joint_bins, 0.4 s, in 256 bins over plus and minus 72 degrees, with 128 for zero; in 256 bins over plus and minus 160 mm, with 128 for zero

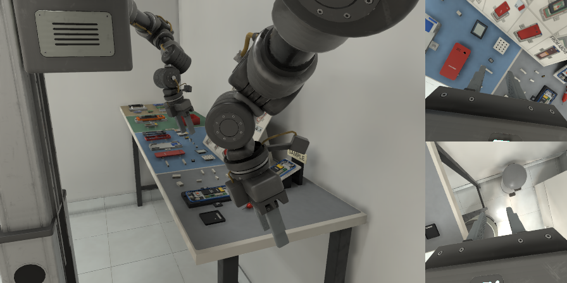R joints 75 60 -123 136 -51 -57 -28, 335 -356 133, 35 -6 -94, -2 -100 5, 45. L joints 72 59 -117 136 -58 -57 2, 338 348 132, 34 5 -94, 42 -90 10, 45. Torso joints 937. Base. Camera 105 -773 430, 27 92 -29, 96 -28 0

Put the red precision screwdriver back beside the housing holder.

done
